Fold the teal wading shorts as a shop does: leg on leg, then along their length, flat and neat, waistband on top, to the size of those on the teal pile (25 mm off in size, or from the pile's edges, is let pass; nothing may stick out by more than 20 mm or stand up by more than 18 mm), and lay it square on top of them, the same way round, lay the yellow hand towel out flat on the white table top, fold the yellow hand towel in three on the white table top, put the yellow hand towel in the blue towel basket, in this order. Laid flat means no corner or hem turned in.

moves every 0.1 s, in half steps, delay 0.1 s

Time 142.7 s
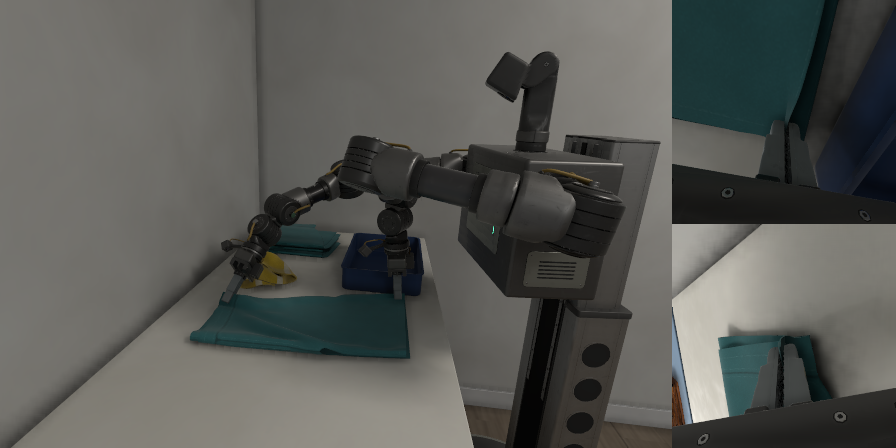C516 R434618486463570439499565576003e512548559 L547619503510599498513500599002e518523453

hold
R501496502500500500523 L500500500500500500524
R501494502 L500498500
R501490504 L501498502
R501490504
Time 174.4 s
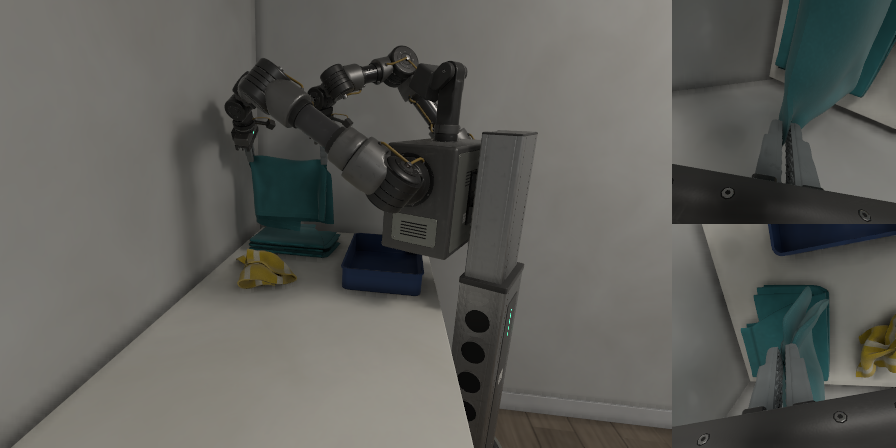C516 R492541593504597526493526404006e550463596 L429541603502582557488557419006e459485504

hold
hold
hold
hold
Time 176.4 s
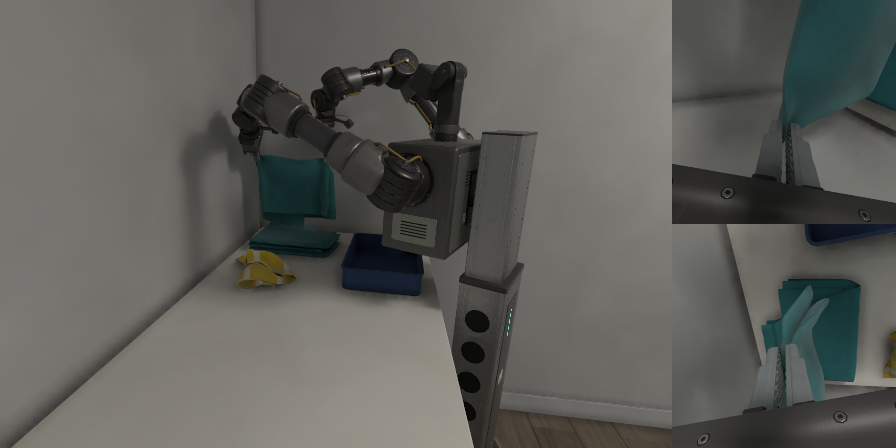C516 R494542615504597525494526404006e553463609 L431542623502571570491570429006e458494514

R507506563e511502530 L507508563516498498500e507526538
R507508563e509506531 L507508563515500499500
R507510563 L507510563515500499500
R507512563502500499500 L507512563515500499500
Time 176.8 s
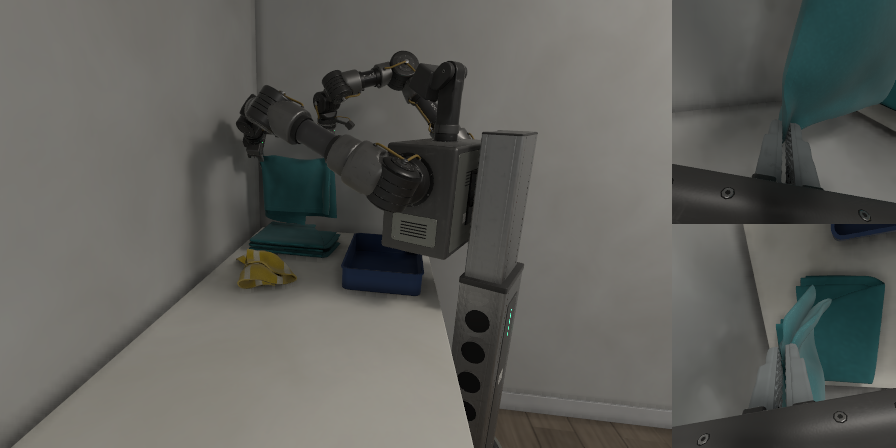C516 R495543626504597525494525403006e555464615 L432543634502564576492576436006e460500523

R507512563 L507512561515500499500
R507516561504500499500 L507516561515500499500
R508520559 L505522557513498500500
R507532549503500501500 L507532550508498499500
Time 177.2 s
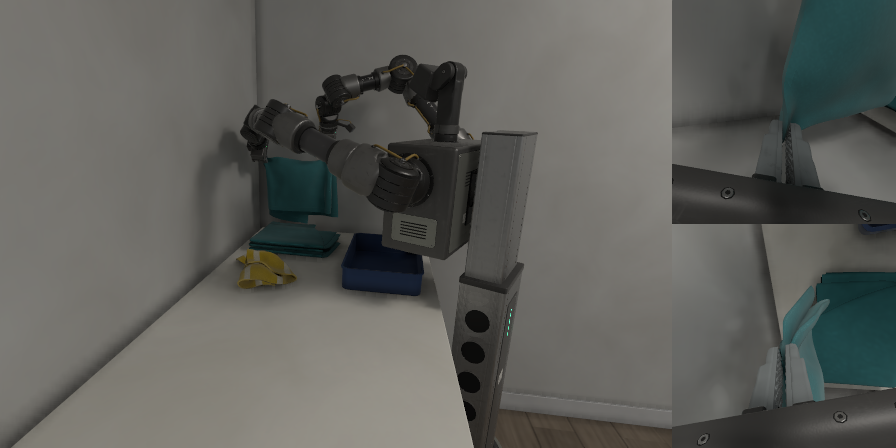C516 R496546638504597526494526404006e556467621 L433546646503558582492582443006e463508532

R507544538 L506542540506500500500
R505554526e495534546 L506554528
R503558514 L500558513
R499552490504500499500 L497552491496498501500
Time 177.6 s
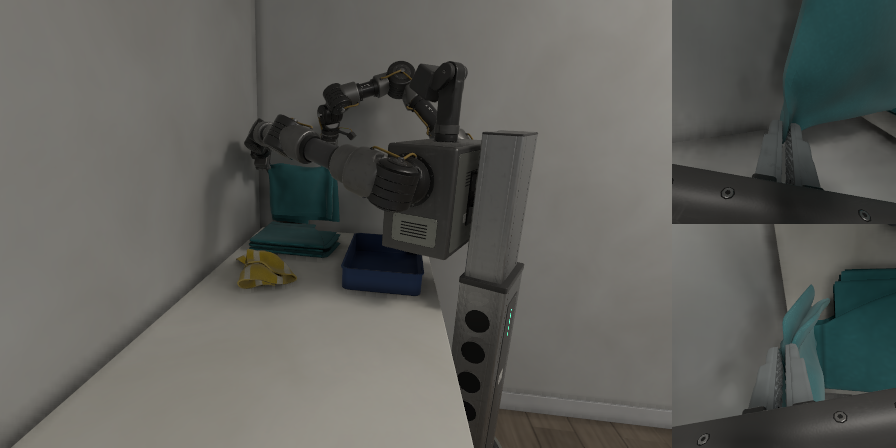C516 R498555648504596527494527404006e556471629 L435555657503553585493585447006e466518540

R498542469506500500500 L495542468492500501500
R495530449506500500500 L495528449488500502500
R496522440506500500500 L495522438487500500500e472464457
R495524438506500498500 L496524440485500501500e476466457
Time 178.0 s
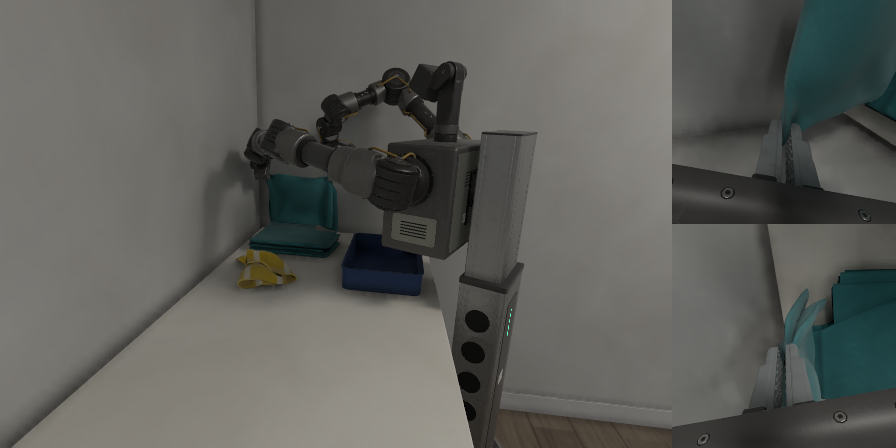C516 R497564644504595530494530405006e552476631 L434564652502557582492582444006e463519537

R495530444506500498500 L495532443485500501500
R495538449504500499500 L493540450488500502500
R494542453504498501500 L493542451490500501500
R494546453504498501500 L495546455492500501500
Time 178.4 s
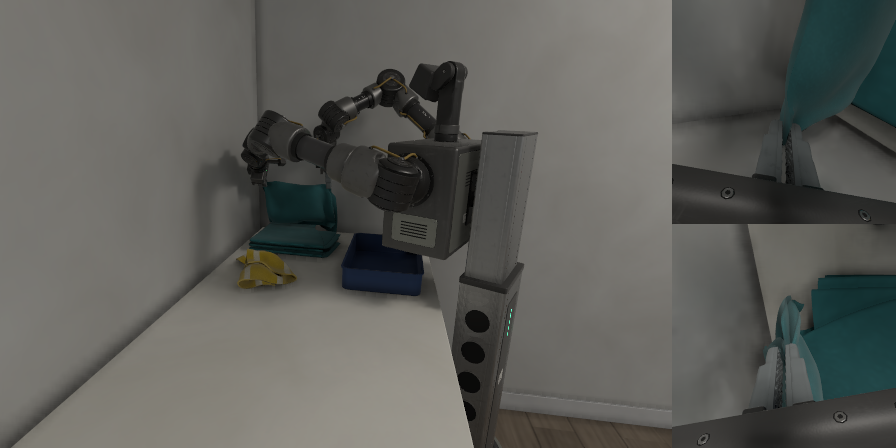C516 R496569634505594533494533406006e546478626 L433569642502563578492577437006e458514529

R497546455e466520476 L497546455492500501500
R497548455502500499500 L497548455492500501500
R495546457502500499500 L495546455490500501500
R497548455502500499500 L495548455490500501500
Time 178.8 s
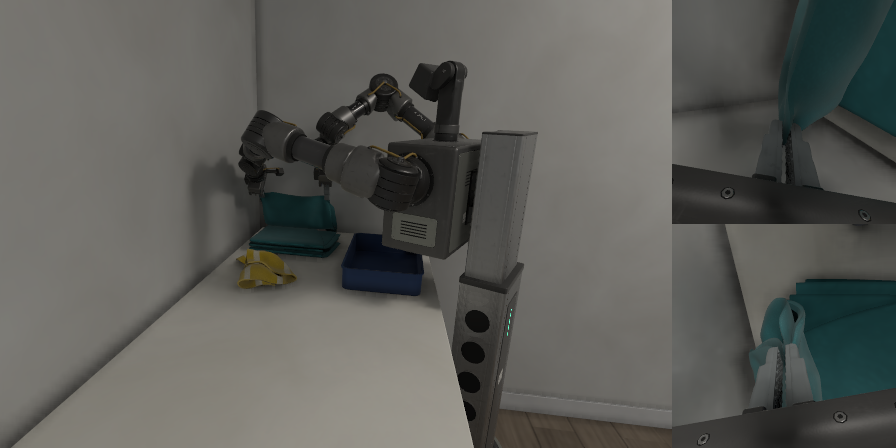C516 R495578625505593536495536407006e540482621 L432578633501567574491574433006e455514523

R497546455502500499500 L495546457492500501500
R497546455502500499500 L497546455492500501500
R494544453502500499500 L496546453492500501500
R494544453 L496546453492500501500
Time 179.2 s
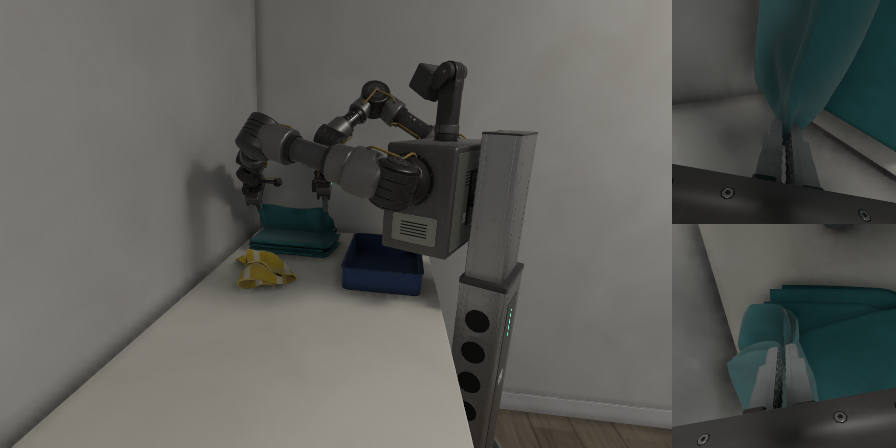C516 R494587616505593537495537407006e533489617 L431587625501572570491569429006e452516519

R497546455 L495546455492502501500
R497546455503500501500e473532465 L495544457489502500500
R497544456 L497544456489502500500
R496540459e474538475 L498542458492500501500
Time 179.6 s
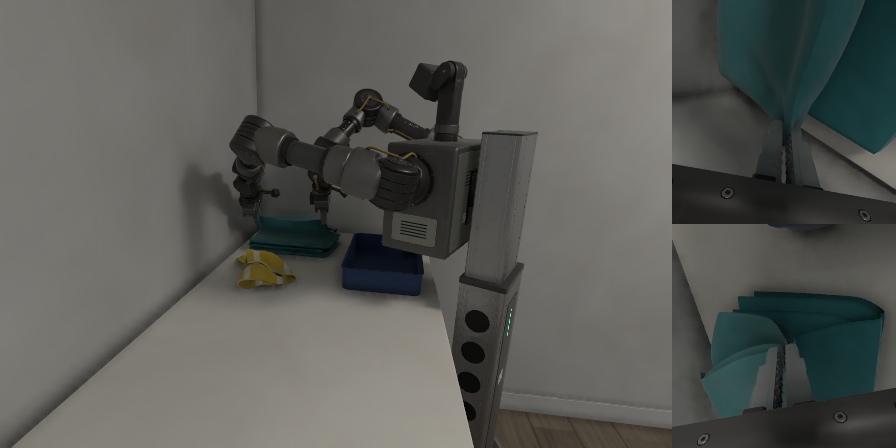C516 R493598606506592538495538408006e527496610 L430598615501576565490565424006e449518515

R497534463e478544491 L496536463494500500500e489516481
R496528472 L497528473
R498520482 L497520480496500499500
R500510489 L500510489
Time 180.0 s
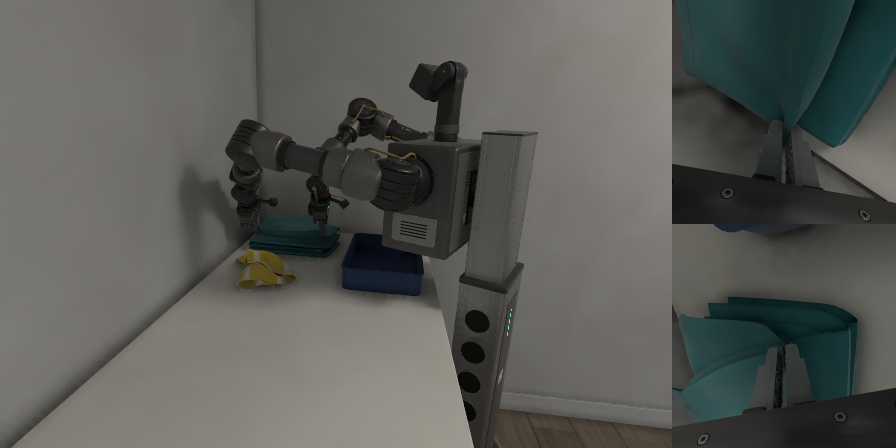C516 R492605599505592539495539408006e522503607 L429605608501579561490561421006e447521511

hold
R501500497
hold
hold
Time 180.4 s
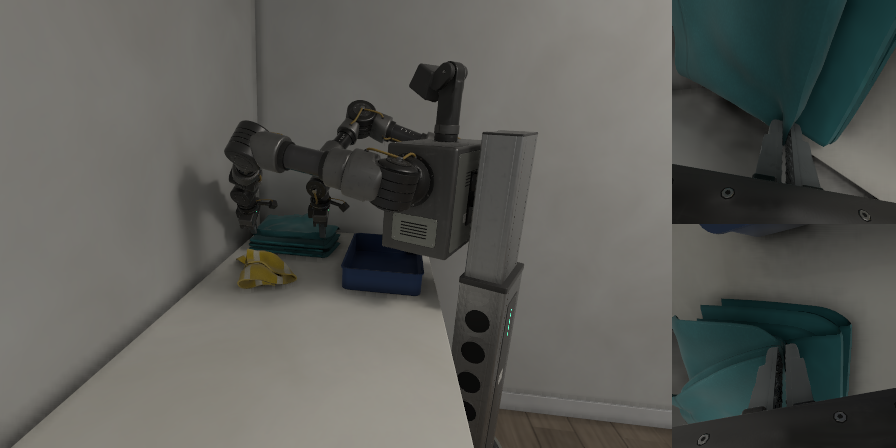C516 R492606598505592539495539408006e521504606 L429606606501580560490560421006e447521511

hold
R501500496 L501500497
R499502492497500499500 L501502496
R499504485496500499500 L499504492499502498500
R498506482494500500500 L500504487
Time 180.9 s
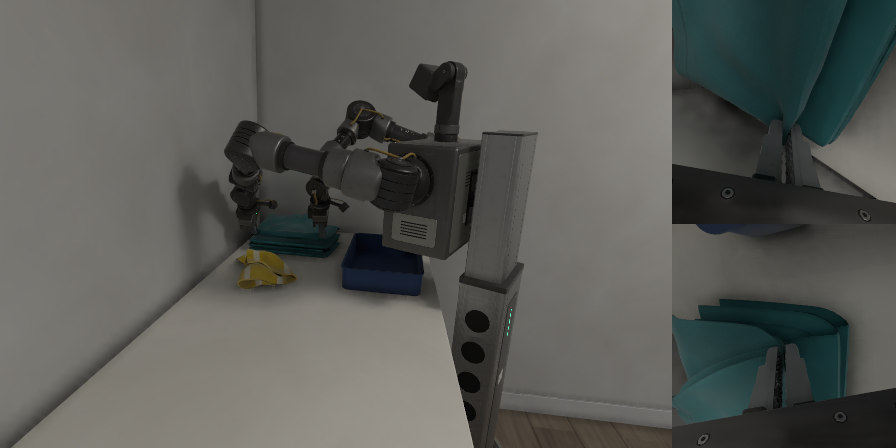C516 R492606597506592538495538408006e521505605 L429607606501580560490560421006e447521510

R499508479492500501500 L499506485
R499508479492500501500 L499506485499500498500
R499508479492498501500 L499508485
R498510477492498501500 L499508485499502498500
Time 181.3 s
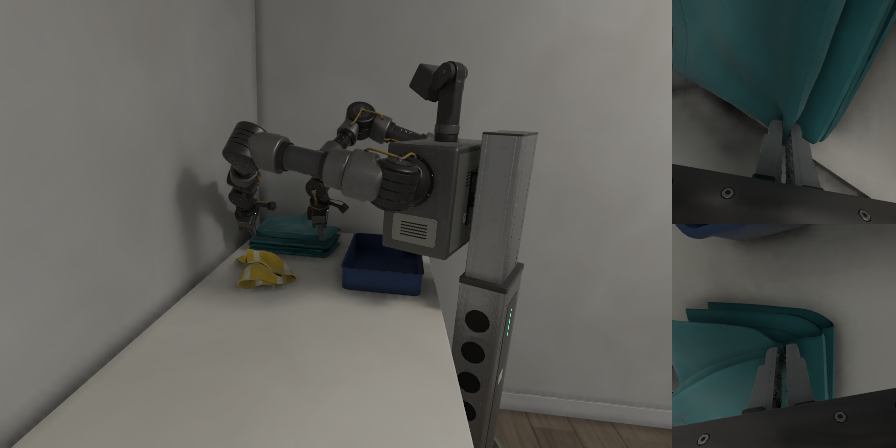C516 R492607594505594535494535406007e521506606 L429607604503579561490561421006e446521508

R498512475492500501500 L499508485497502499500
R498512475492500501500 L498508484497502499500
R499512479 L499508485
R499512485493498498500 L498510488
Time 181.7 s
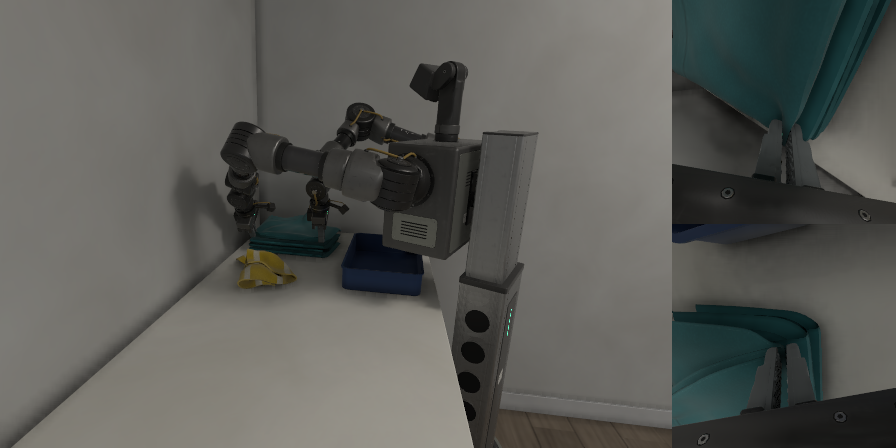C516 R491608590504595532494532405008e521506606 L429608601504579561489561421006e445522507

L498508494497500499500
L499508496
R500510494
hold
hold
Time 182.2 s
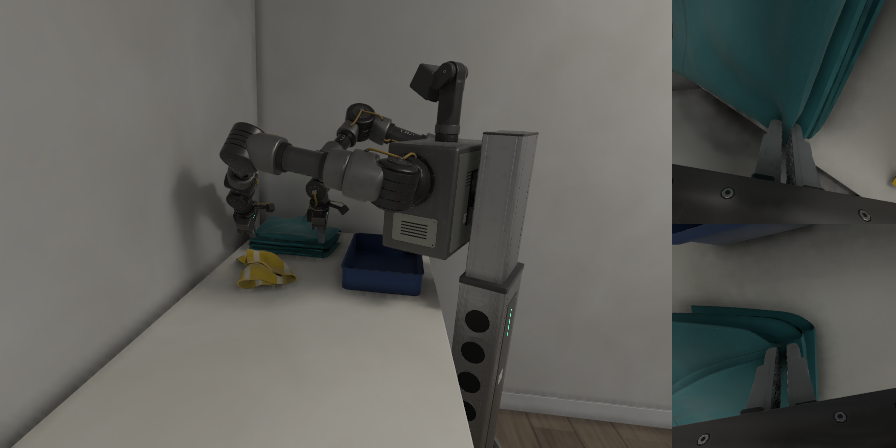C516 R491609589504595531494531405008e520507605 L429608601504579561490561421007e445522505

hold
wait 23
R499506496
R499502496 L499502496
R499496496 L499498496497500499500
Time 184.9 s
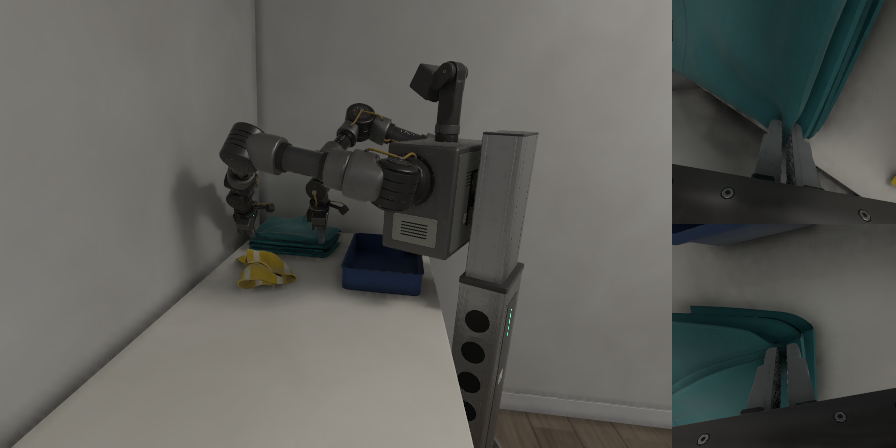C516 R491608589504595531494531405008e520507605 L429608600504579561490561421007e445522505

R501496496 L498498494497498499500
R501498496 L498498494497496499500
R499500492498500501500 L497500492497496499500
R499500490 L497500492
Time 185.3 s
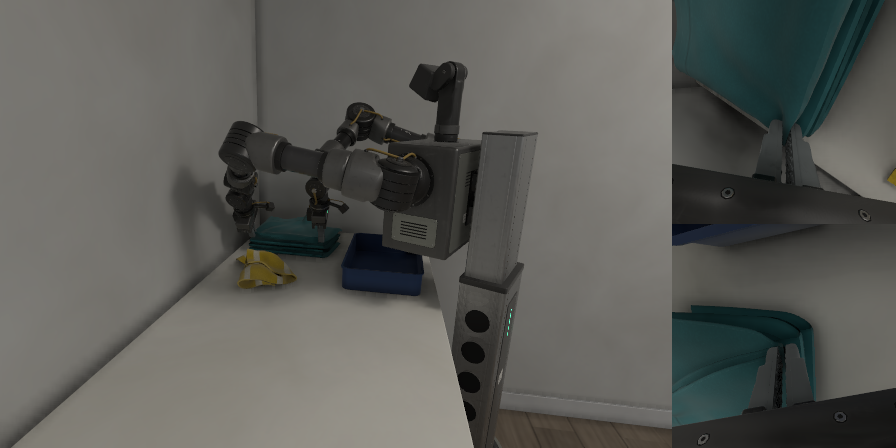C516 R491608588504595530494530405006e521506606 L429607600504579561492561421006e445521505

R499502490 L498502494499498498500
L499502496
R499500498
R500500500
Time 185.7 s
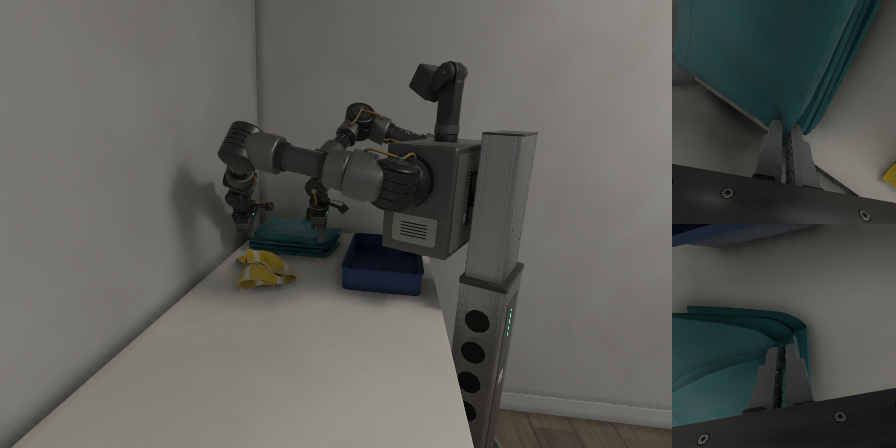C516 R491608587504596529494530405006e521506605 L429607599505579561493561421006e445521504

hold
R500500500500500500518 L499500498498500501518
L499498498
R499498498 L499496498
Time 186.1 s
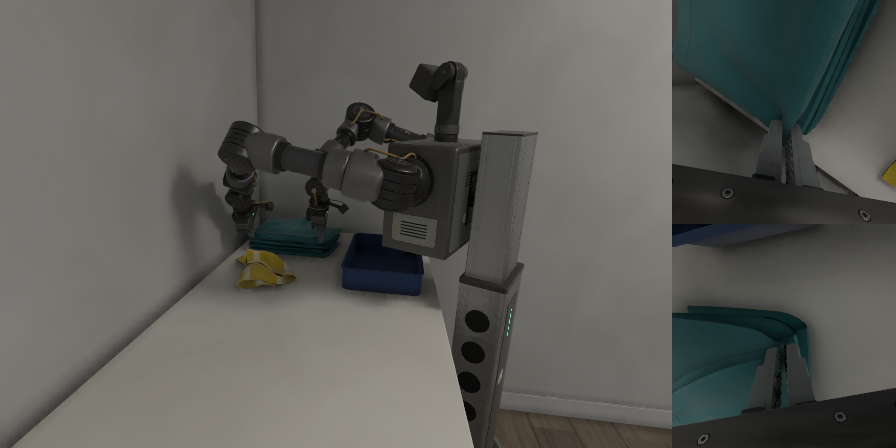C516 R491608587504596529494530405008e521506605 L429607599504580560493561421006e445521504

L502492499
hold
hold
hold
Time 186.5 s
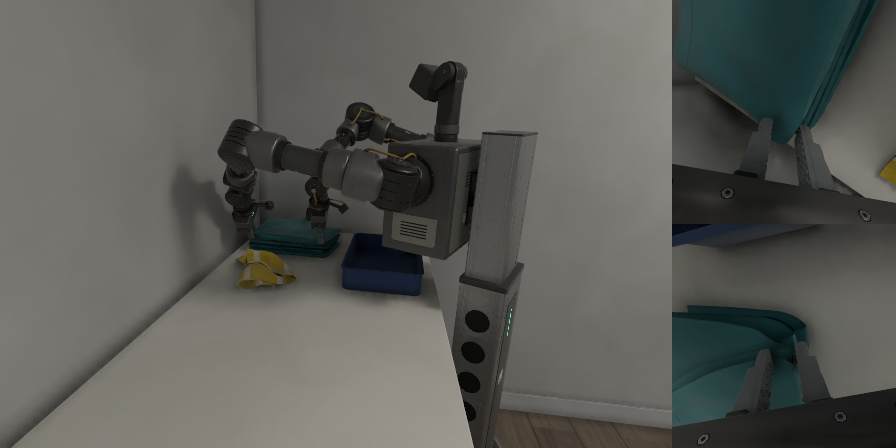C516 R491607587504596529494529405024e521506605 L429606598504580560493560420024e445520504

R500500500
hold
R501498497498500501500 L499498498
R500498494 L500496494
R499494490496500501500 L499494485501500497500
R498490484496500499500 L499490479501498497500
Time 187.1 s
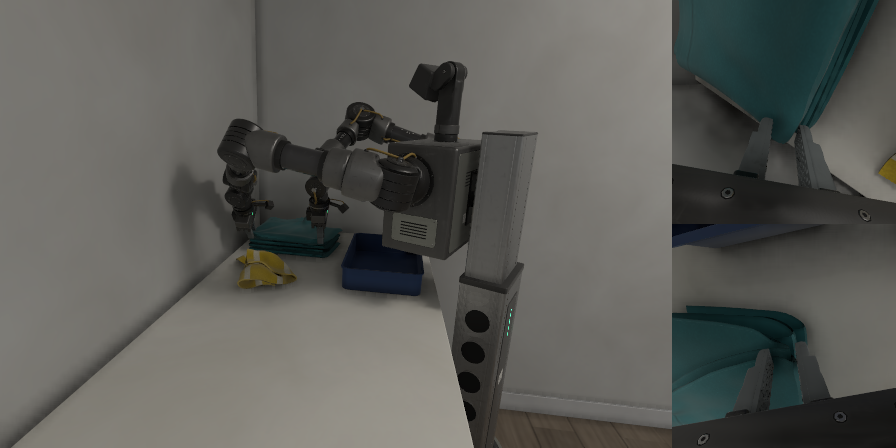C516 R491607586504596528494529404024e521506605 L429606598504580560493560420024e445520503

R498486482494500500500 L498488475499496498500
R498484482494498500500 L498484477497496499500
R499482485492498501500 L498484477495496498500
R500480487490496501500 L499480479493494498500
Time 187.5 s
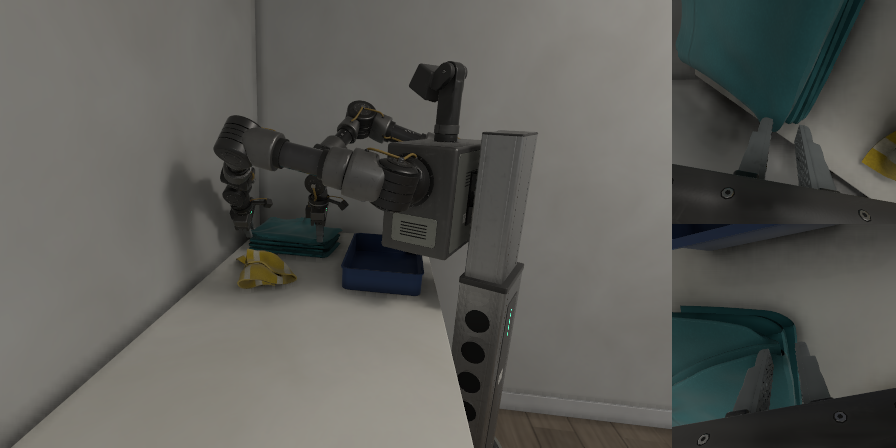C516 R490604583504597525495525403024e521505605 L428603593504580560496560420024e444518499

R500476487489494500500 L499480479491494499500
R500474489489492500500e514476516 L500476481487492498500
R499474492489494500500 L501478485487492498500
R500478494490494501500 L502480489489494500500
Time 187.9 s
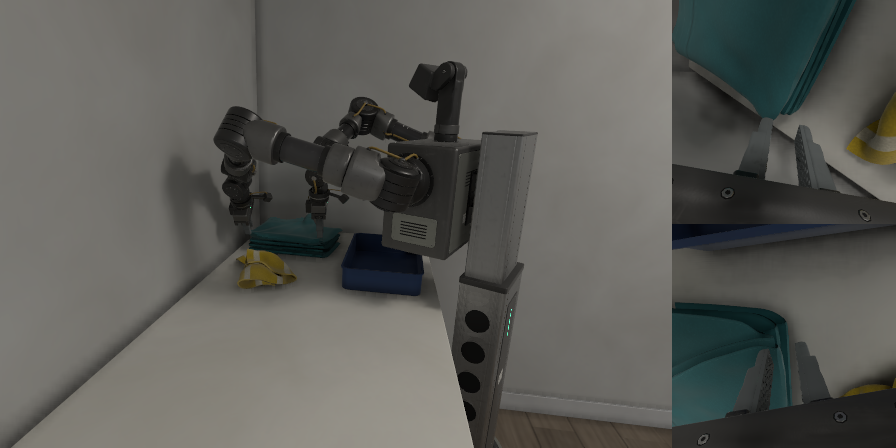C516 R490599580502598518499518402024e523501608 L428599589503584554500554416024e445513497

R501486497494496500500 L502488493491496499500
hold
R499498498
hold
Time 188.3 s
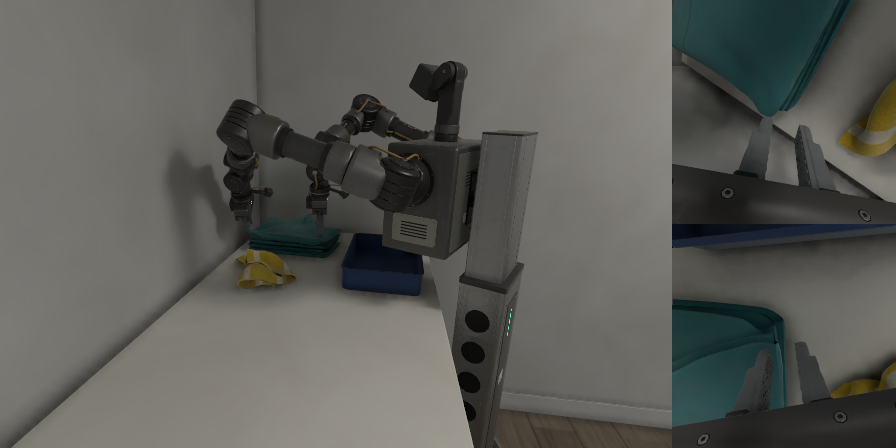C516 R490597580502599514501514401024e525499611 L428597588502587550503550413024e446509499

hold
R497496510500500500485
R495494521
R491490535
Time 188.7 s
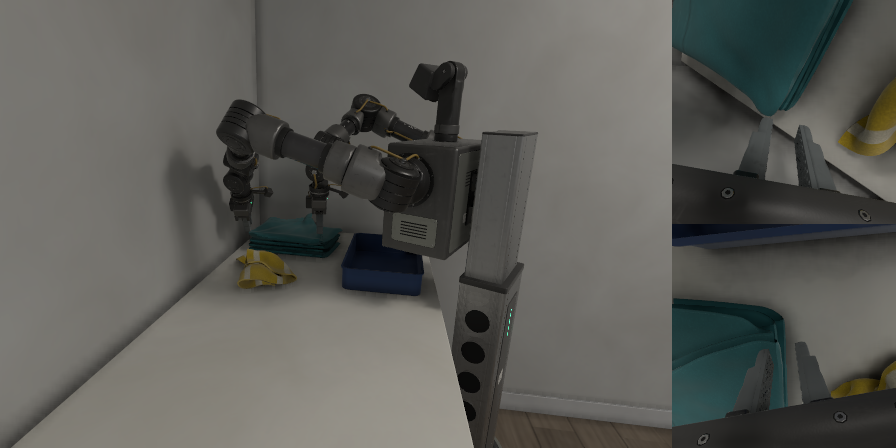C516 R490597581502599514501514401024e525499611 L428597588502587550503550413024e446509499

R488488544502502499500
R486484556504502501500
R485484560504502501500
R483486565
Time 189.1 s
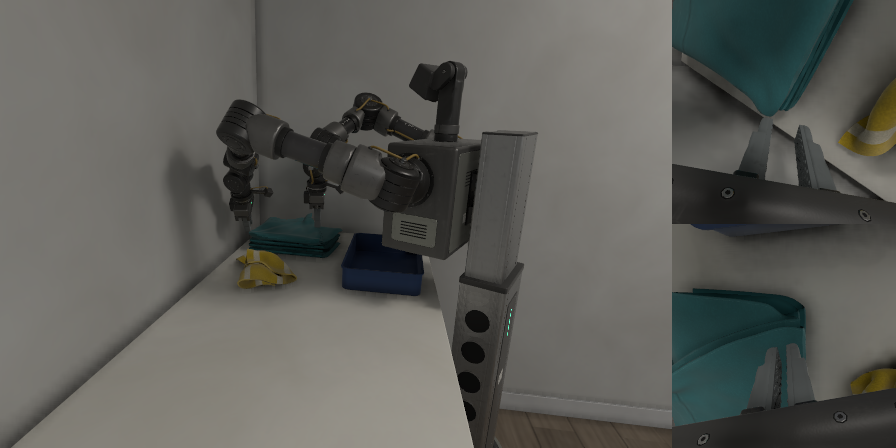C516 R487594590502599516500516401007e527498615 L428597588502587550503550413024e446509499

R483488565504502499500
R481490566
R480492564504502501500e508492512
R482494564
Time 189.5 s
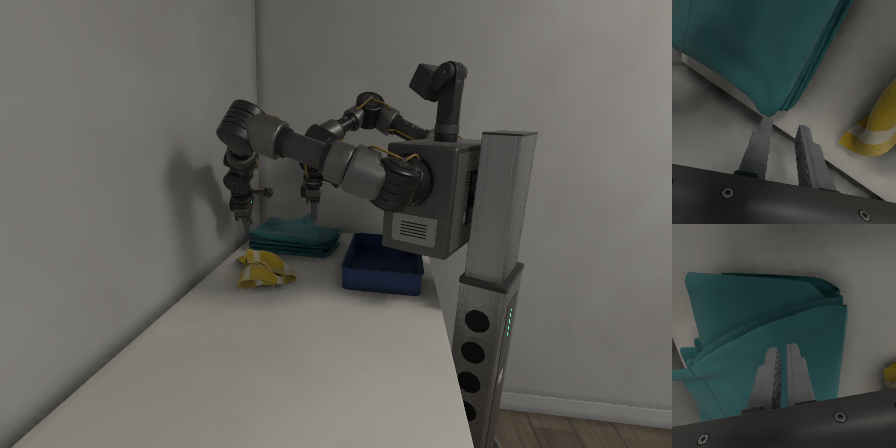C516 R484592603503598517499517402007e529497619 L428597588502587550503550413024e446509499

R482494564504502501500
R481496566
R481498566
R479500567504500501500
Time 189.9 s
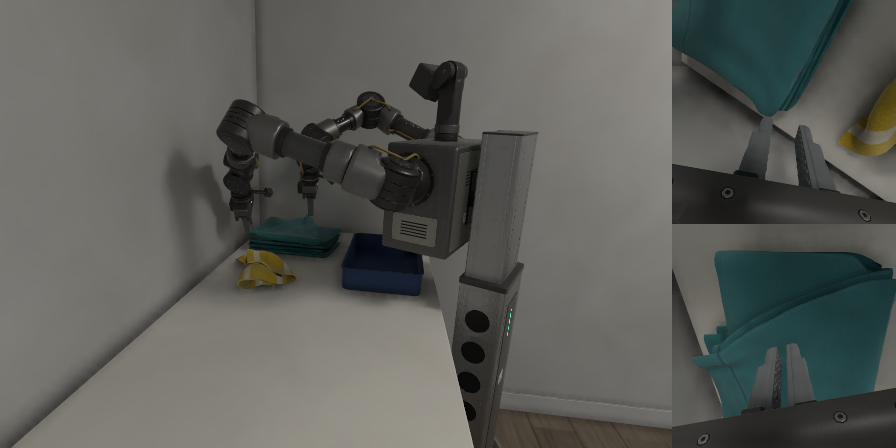C516 R480591615503598519498519402007e531496622 L428597588502587550503550413024e446509499

R478500569504502501500
R477504574504502501500
R475506579504502501500
R473510580
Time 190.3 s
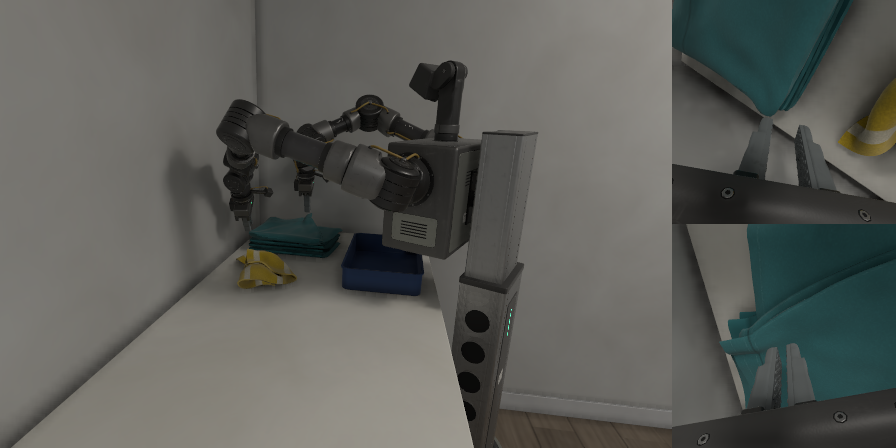C516 R476591629503598521497522402007e530499624 L428597588502587550503550413024e446509499

R475512574504502501500
R480514562
R484518552
R492528537e491540512
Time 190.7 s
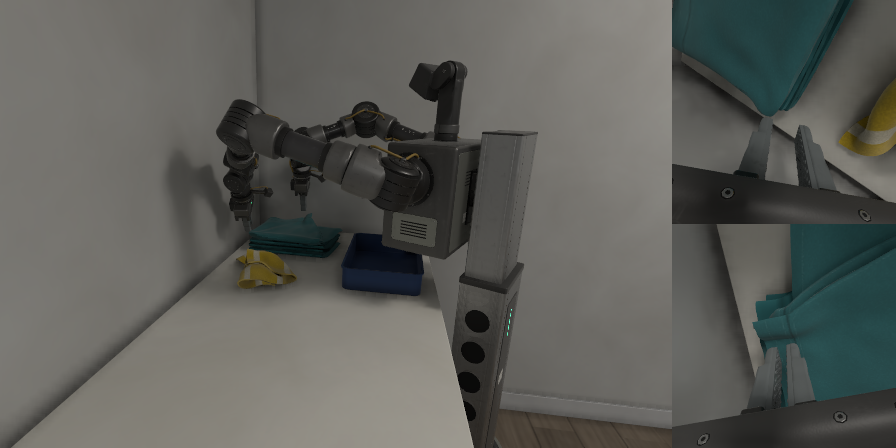C516 R471593642504597523496523403007e528505625 L428597588502587550503550413024e446509499

R502538523e497540520
R510546509e500538525
R516546503
R516540498
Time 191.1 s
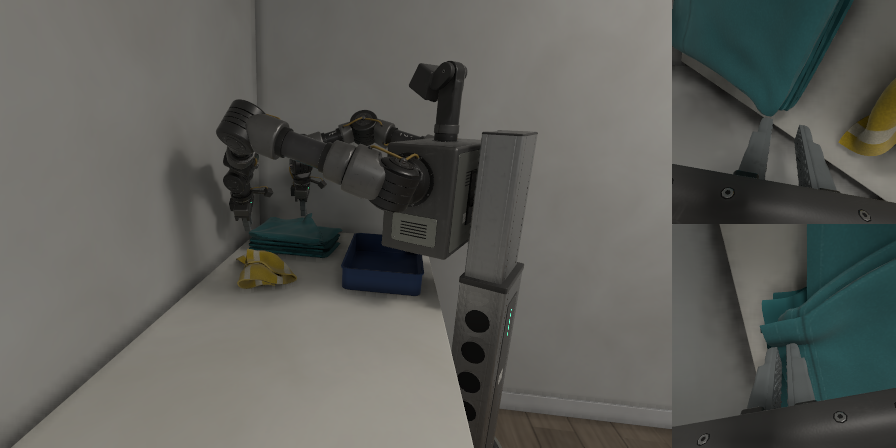C516 R471601647503597524496524403007e527512628 L428597588502587550503550413024e446509499

R514526497
R508514497
R504504499
hold
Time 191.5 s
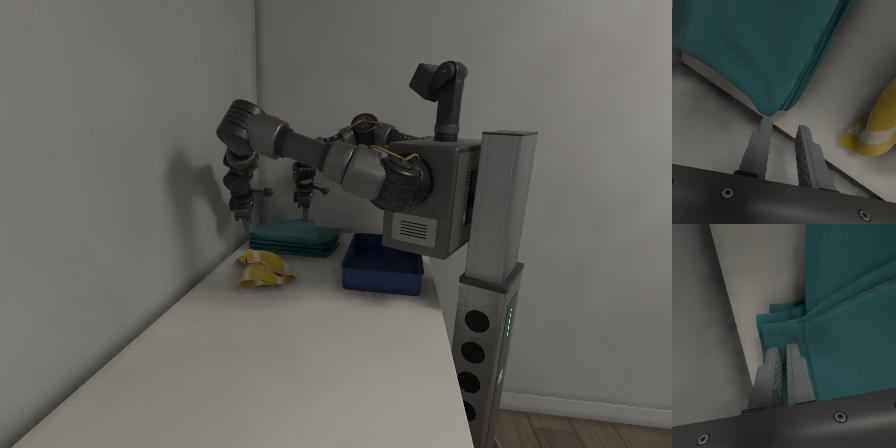C516 R474606647503597524496524403007e529515631 L428597588502587550503550413024e446509499

hold
R504506499
R506512500
hold
hold
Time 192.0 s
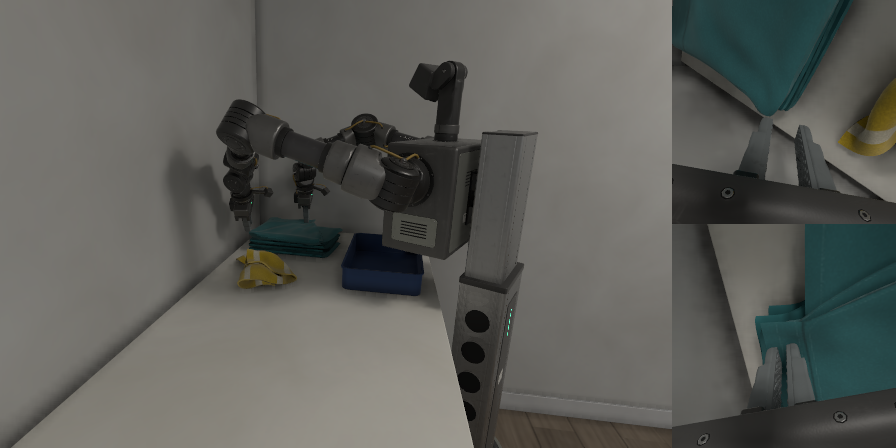C516 R474607647503597524496524403007e529515632 L428597588502587550503550413024e446509499

hold
R502504499
R504508499
hold
R503506501
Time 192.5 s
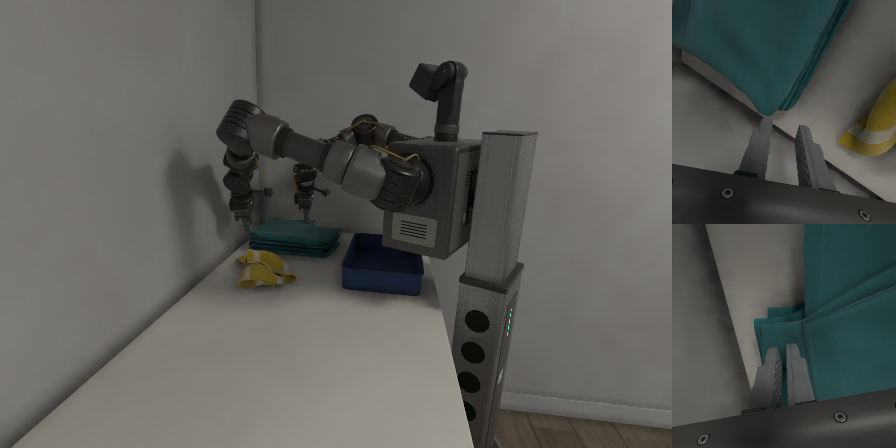C516 R474608647503597524496524403007e529516632 L428597588502587550503550413024e446509499

hold
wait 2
R503498501
R503490501
R502480499
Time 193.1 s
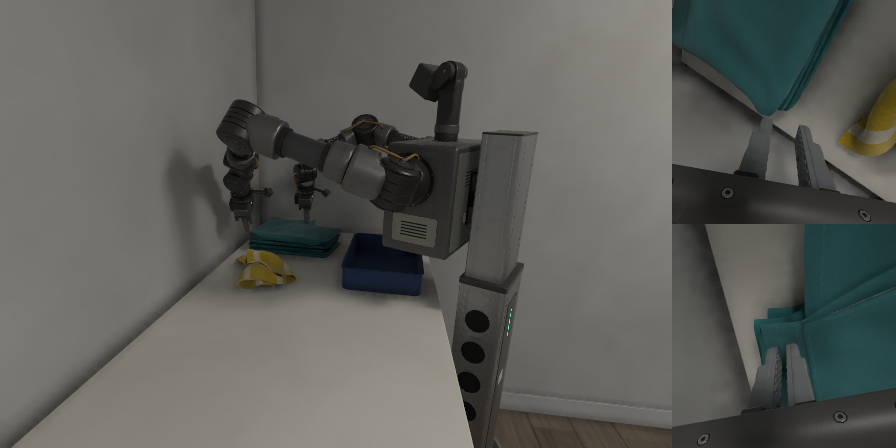C516 R475608647503597524496524403007e529516633 L428597588502587550503550413024e446509499

R500472500
R499464498
R501462497
R501462491
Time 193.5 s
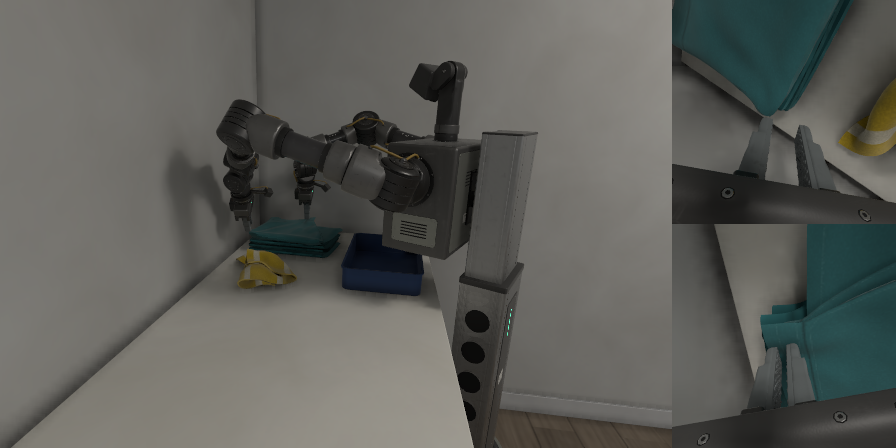C516 R475602647503597524496524403007e530513632 L428597588502587550503550413024e446509499

R498464484
R498466475497498499500
R499468468
R501474466496498499500e502474487
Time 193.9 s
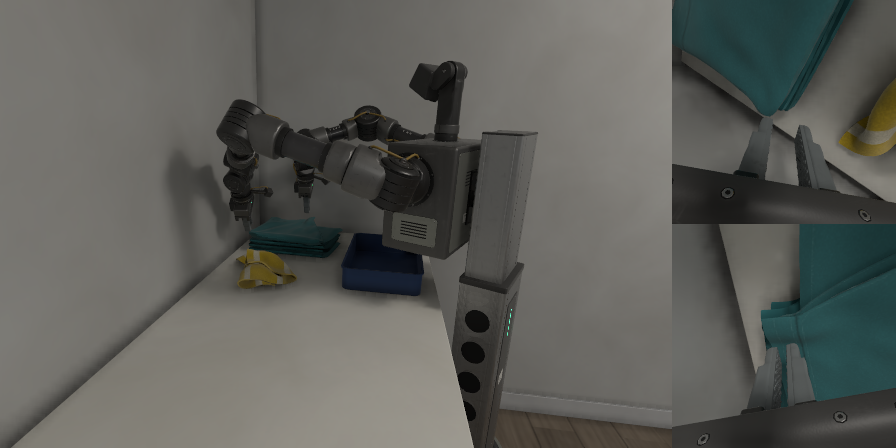C516 R475596644503597523496523403007e531508631 L428597588502587550503550413024e446509499

R499478466
R499482473
R498488477498500501500
R500494487
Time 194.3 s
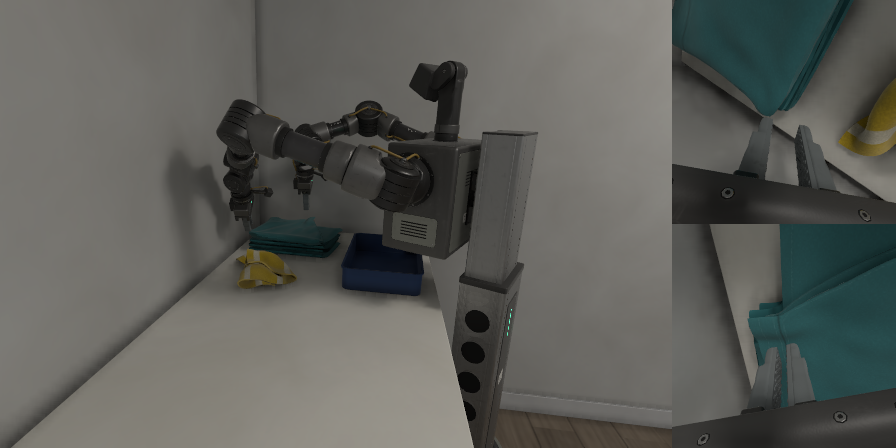C516 R474591637503598521497522402007e531504628 L428597588502587550503550413024e446509499

hold
hold
hold
R500500500
hold
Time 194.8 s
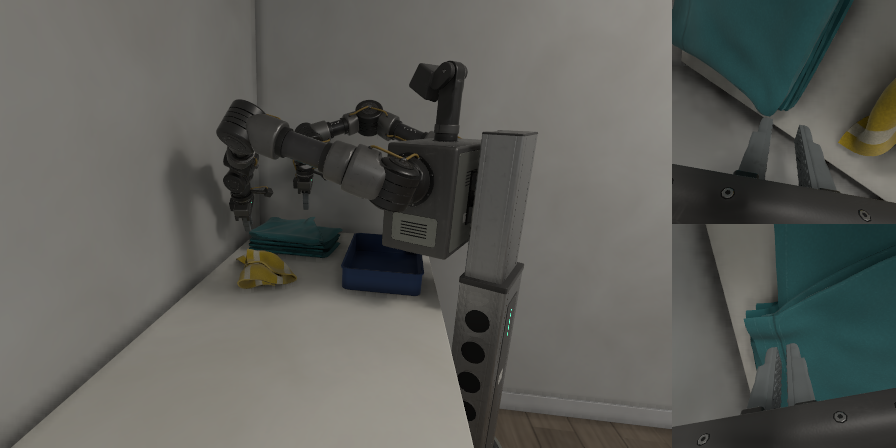C516 R474591636503598521497521402007e531503628 L428597588502587550503550413024e446509499

hold
R498500501
hold
hold
hold
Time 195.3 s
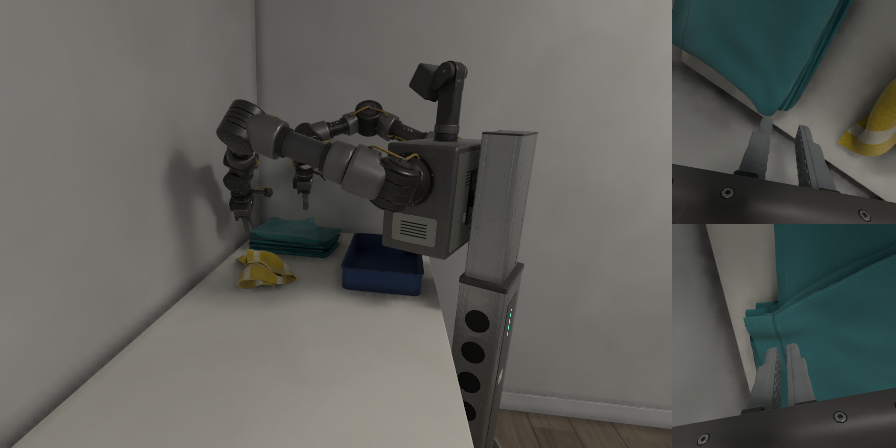C516 R474591636503598521497521402007e531504628 L428597588502587550503550413024e446509499

R501500491502498499500
R504498482504498499500
R506496468508498497500
R506494458510498499500
R506494451512498498500e487482458
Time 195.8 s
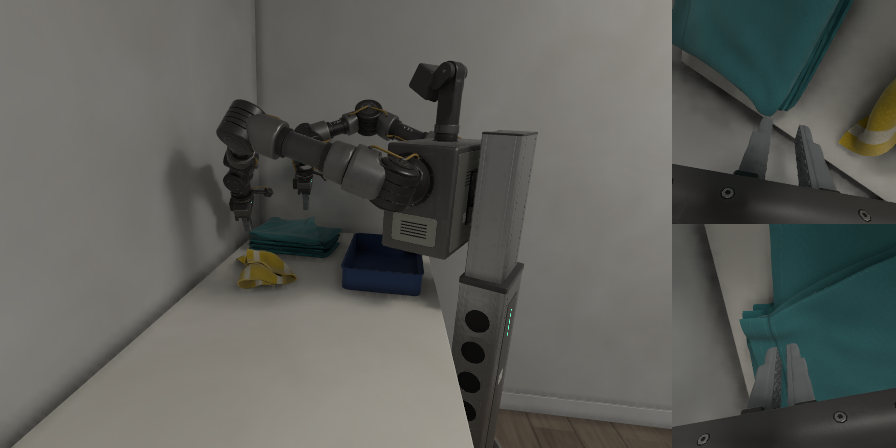C516 R474591634503597522498522403007e530503626 L428597588502587550503550413024e446509499

R506494451512498498500e486478450
R506494451514498497500e486482448
R509494452512498498500e485488452
R509494452512498498500
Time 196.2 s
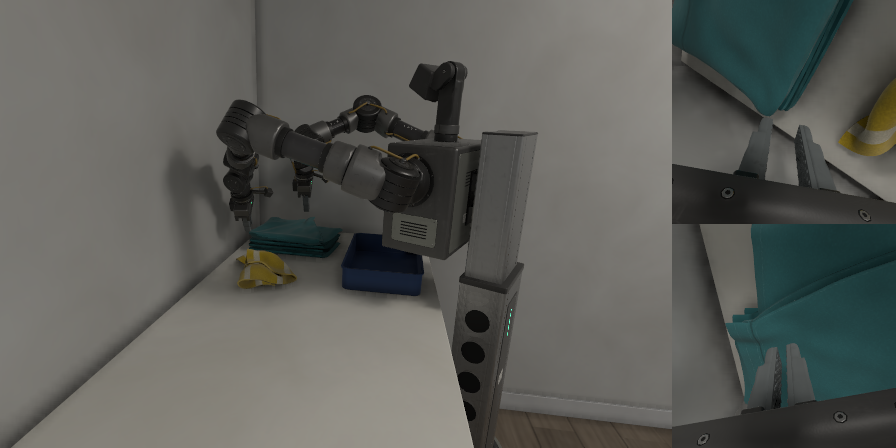C516 R476590625504595530500530405007e527500617 L428597588502587550503550413024e446509499

R507494455512498498500
R506496462510498499500
R505498471508500497500
hold
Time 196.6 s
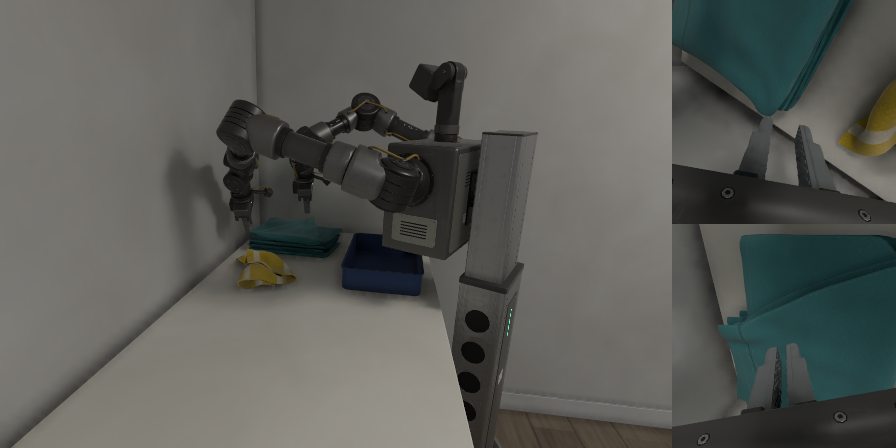C516 R477588615505592539502539408007e525498609 L428597588502587550503550413024e446509499

R501500496
hold
hold
hold
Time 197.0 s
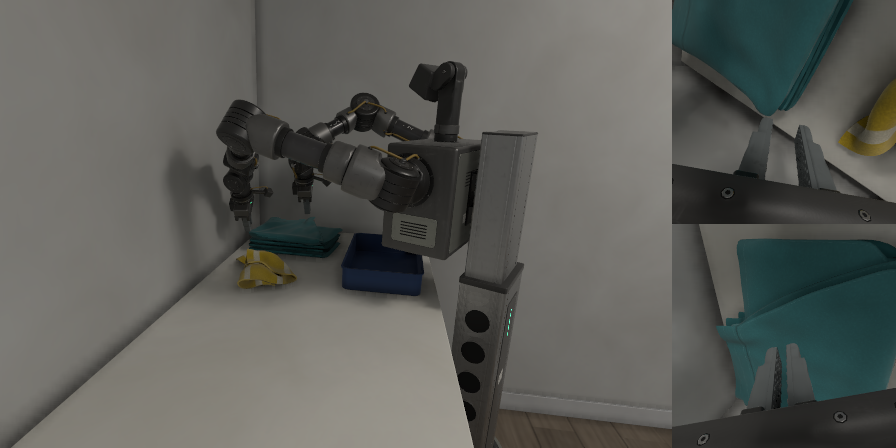C516 R477588613506591540502540409007e524498607 L428597588502587550503550413024e446509499

B496500500
B484500500
B468500500
B455500500
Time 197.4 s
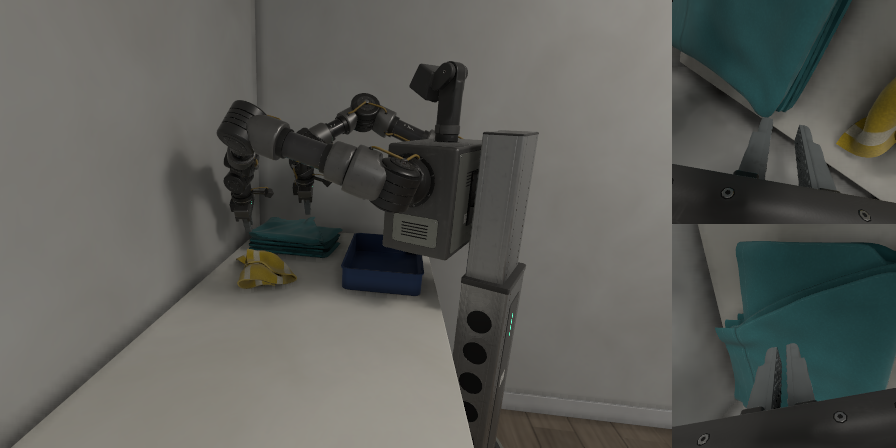C516 R479589612506591540502540408007e526498605 L429598587502587550503550413024e449509497

R514490491 B451500500
B453500500
B461500500
B476500500
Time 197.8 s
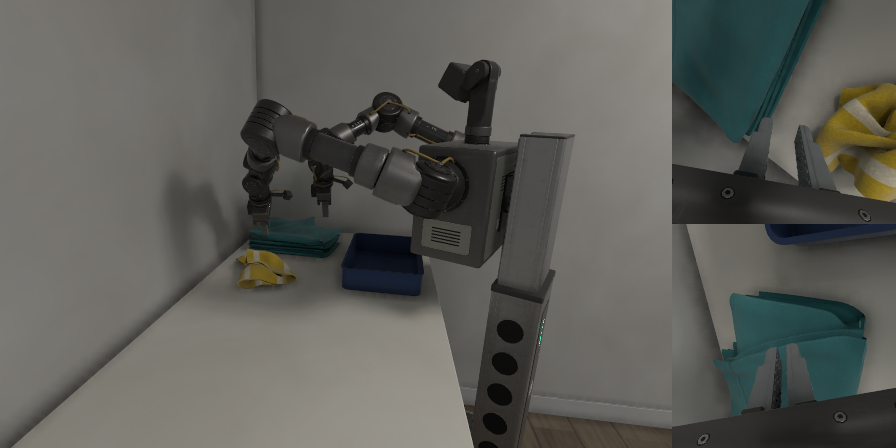C516 R497587600505591541502541409007e543498594 L448596575501586550502550414024e465509486

B492500503
B500500513
B501500528
R500498494 L500496494 B500500543
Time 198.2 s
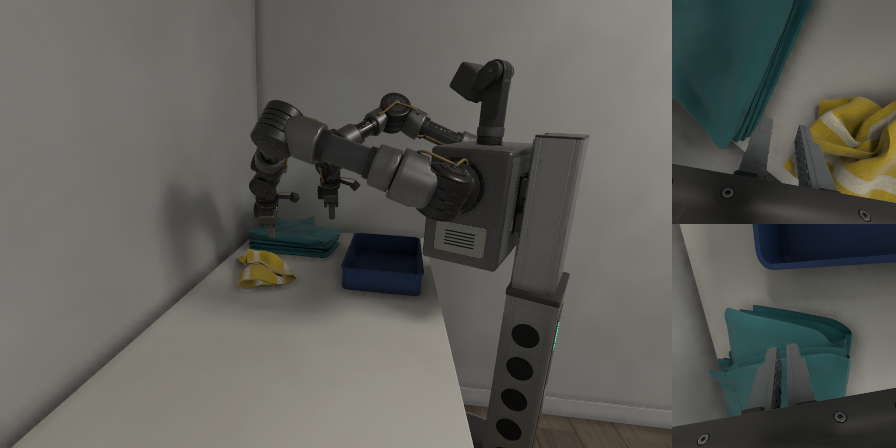C516 R499589596505591540503540408007e546498590 L450597570501587550504550413024e470509481

B500500556
L500498494 B500500566
R497500499500498500500 L499502498 B500500571
B500500571
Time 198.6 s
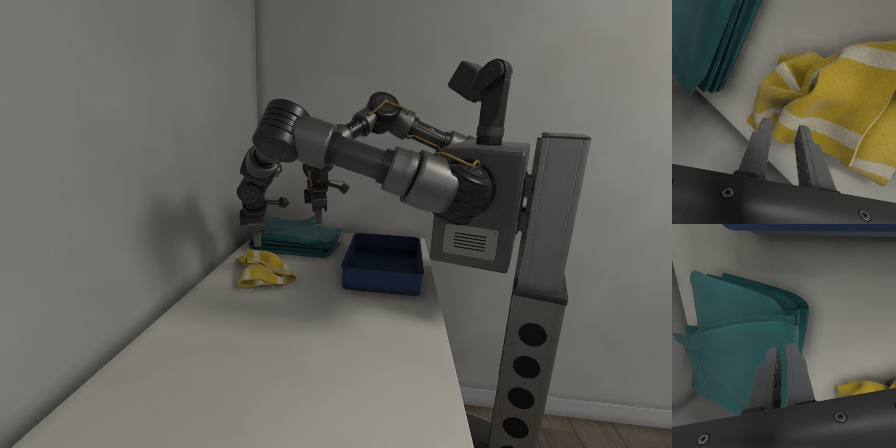C516 R489588580500591541515540410007e534499579 L443597548494587550515550415024e475509459

B500500570
B500500564
B500500554
B500500541
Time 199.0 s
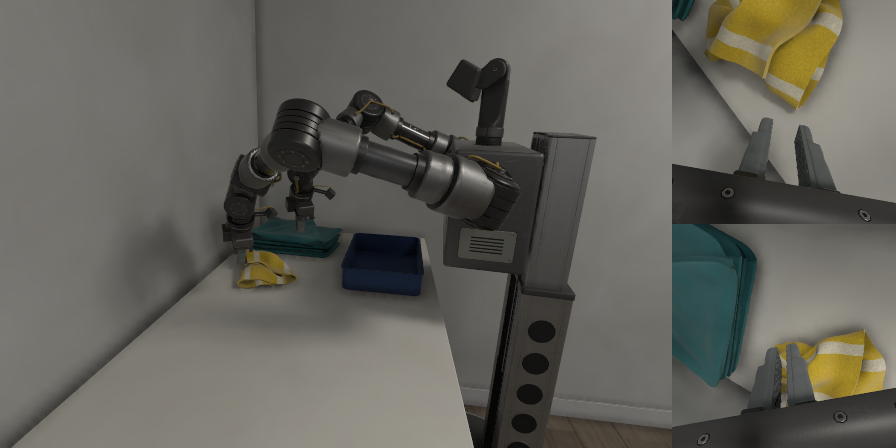C516 R474588550490591539536540416007e520498562 L438597509483587547534550421024e487509433

B500500526
R502500506 L500500506 B500500512
R502500506500502500500 L500500506
hold
